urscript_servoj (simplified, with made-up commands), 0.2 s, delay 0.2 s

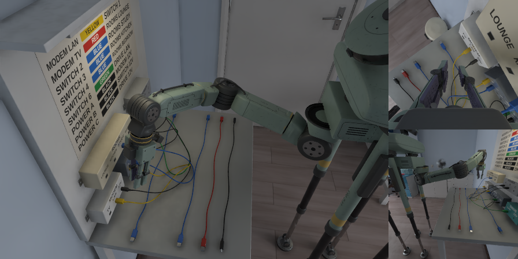R joints 21 102 -74 79 98 -93 4, 799 237 190, 15 22 -96, 83 -56 0, 24. Torso joints 607. Base. Camera 530 758 894, 12 -74 -67, -99 -16 0
servoj([0.3722, 1.7857, -1.2896, 1.3706, 1.7124, -1.6193, 0.0737])
rq_move(204)
set_torso([0.607])
set_base([0.000, 0.000, 0.0000])

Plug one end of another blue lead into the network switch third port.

servoj([0.2664, 1.7123, -1.3001, 1.2733, 1.6968, -1.6142, -0.2438])
